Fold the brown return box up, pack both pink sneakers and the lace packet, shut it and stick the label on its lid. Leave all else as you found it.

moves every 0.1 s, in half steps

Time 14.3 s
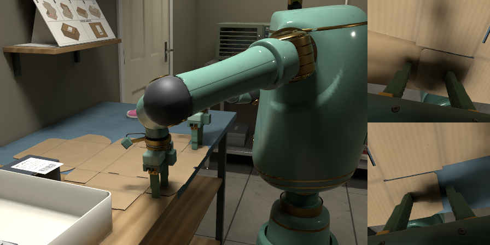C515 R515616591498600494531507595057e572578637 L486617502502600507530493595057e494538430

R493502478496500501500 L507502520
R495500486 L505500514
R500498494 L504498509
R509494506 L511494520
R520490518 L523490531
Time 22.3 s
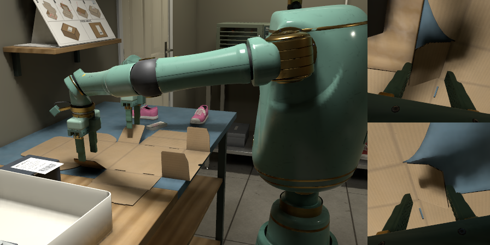C515 R456602610498600493531507595057e529554614 L431603535502600507530493595056e483536483

R511496536 L490494466
R516532550 L486532453
R514566535 L491568464
R505574512 L498574485
R497556495498500501500 L503556505502500499500
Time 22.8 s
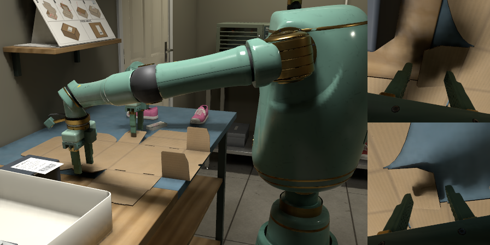C515 R459612618498600492531508595055e532557617 L429612527503600508531491595055e483541480

R496528484488500505500 L506528516514500495500
R496506482475500510500 L506504518525500492500
R496482484468500512500 L504482516534498490500
R495466486464500511500 L505466512536498491500
R494456482464500511500 L506454516536500489500
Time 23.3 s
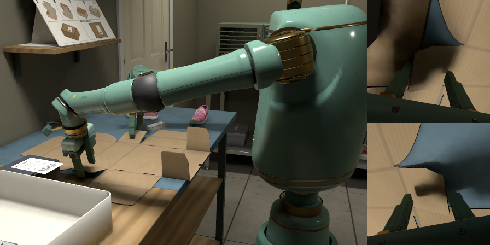C515 R457611614490595470529531590056e534559619 L430612531510595530529469591055e484544475

R494452476464500511500 L508450523536500489500
R490452466464500511500 L512450534534500488500
R485454455468500510500 L515454545532500490500
R482466443482500506500 L517466554520500493500
R481480439 L520480559e497488520
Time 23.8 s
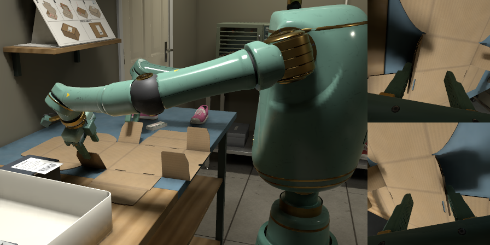C515 R454599604482582446525557578056e535559620 L433599541518582554525443578055e484544472

R480492435 L522492566
R480504435 L522504566
R481520439 L521520561
R484532444 L519534555
R487542455 L515544543
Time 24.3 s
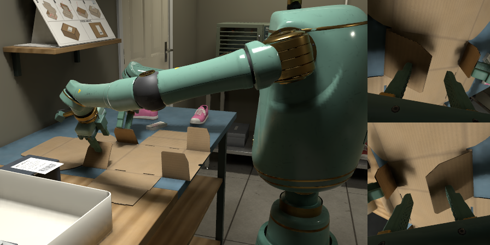C515 R449601588483582446525557578056e531559611 L438601557518582555525443578055e485545483

R490548466 L512548534
R493546480 L508546523
R497538489 L505538514
R500522494
R501506498 L500504500
